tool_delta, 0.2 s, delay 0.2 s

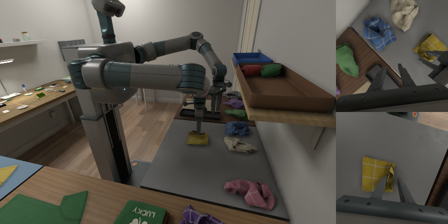R 164 587 853, 0 100 0, 18 0 98, 39. L 293 497 959, 0 100 0, -77 0 -64, 45. Camera 1377, -2 46 89, 100 5 0

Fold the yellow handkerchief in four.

R499471481500501500468 L500500500
